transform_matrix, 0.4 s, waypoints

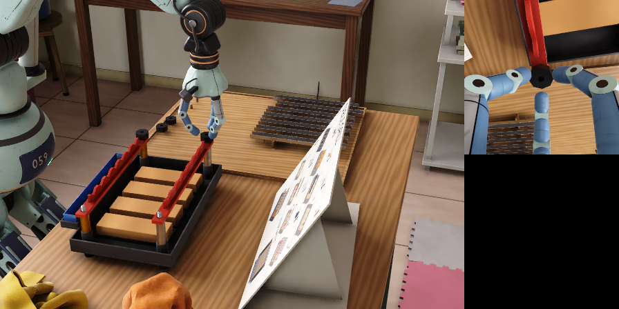R 517 -37 927, 0 0 -100, -83 56 0, 29, tips 0 -22 147, 20 11 147, -19 11 147. Base. Camera 1010 -1247 1585, -30 82 -48, 94 33 -1
matrix: -0.562 -0.827 0.000 0.517 -0.827 0.562 0.002 -0.037 -0.002 0.001 -1.000 0.927; gripper: 0.029; thumb: 0.000 -0.022 0.147; index: 0.020 0.011 0.147; middle: -0.019 0.011 0.147
base: 0.000 0.000 0.000

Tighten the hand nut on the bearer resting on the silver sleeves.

matrix: -0.296 -0.955 0.000 0.517 -0.955 0.296 0.002 -0.036 -0.002 0.001 -1.000 0.928; index: 0.020 0.012 0.147; middle: -0.020 0.011 0.147
